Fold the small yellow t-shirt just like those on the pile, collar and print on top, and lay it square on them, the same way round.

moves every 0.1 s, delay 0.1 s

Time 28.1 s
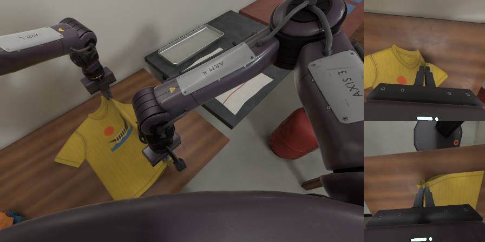C558 R486638297500600500426500433004e550537313 L422638366500600500574500567004e407542297

R504476502501498499500e502476495 L498475495501497499500
R505477502502497498500e503480495 L497475494501497499500e494486495
R506477503502496498500e504484496 L497476494502496498500e493486493
R506476505501496498500e506485496 L497476494502496498500
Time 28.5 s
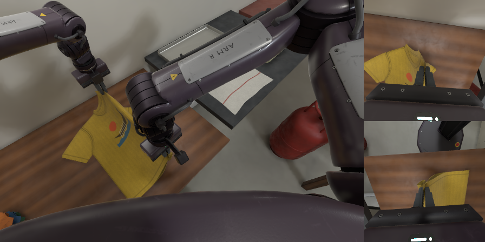C558 R488627298502600502429503429004e552528311 L421628364502600503571497571004e402536293

R507477505502495498500e505485495 L496476494502495498500
R507477506502495498500e506483494 L496477493502495498500
R507478506502495498500e505479492 L496477492502495498500
R506479505502495498500e504480492 L496479492502495499500
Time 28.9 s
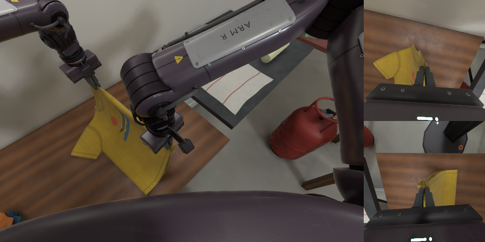C558 R490617301505600505435507424004e554519308 L418617362505600506565492575004e396531287

R506482504502495498500e503480491 L497482493502495499500
R505488503502497499500e501482491 L499487495
R504493502501498499500e500487493 L499491497501498499500
R502496501e500494497
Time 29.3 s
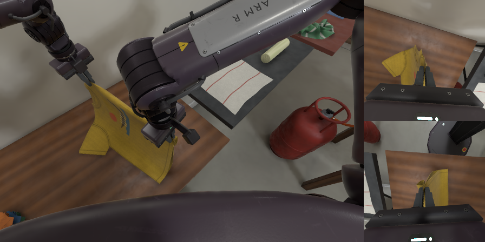C558 R492612303507599508439510421004e555512304 L417612360506599508561490579004e393529284

L501499499
hold
R502500499
hold
hold
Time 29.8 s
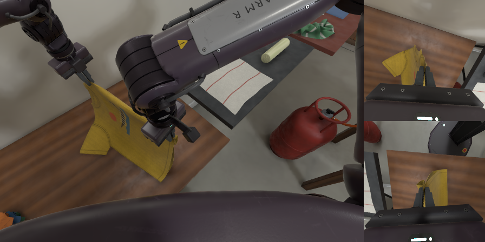C558 R492612303507599508439510421004e555511304 L417612360506599508561489579004e393530283

hold
hold
hold
hold
R502498499501499501500 L501497498500499500500
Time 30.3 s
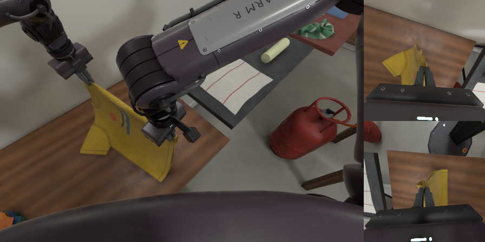C558 R492612303507599508439510421004e555511304 L417612360506599508561489579004e393530283

R503495501502498501500 L501494497501498500500
R506491503502497500500 L501489497502497499500
R508488505502496499500 L501486496502496499500
R510484507502495498500 L501483495502495499500e498492494
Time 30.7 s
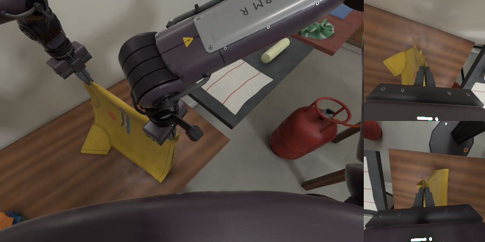C558 R494609304506599510442512419004e557509302 L417609359507599510558488581004e391529281

R512480510502495498500 L501480495503494498500e497489492
R513478513503494498500e512483487 L503477494503493498500e495490490
R515477515504493498500e511477481 L504477494503493498500
R516478515504493498500e512479482 L504477495504493498500
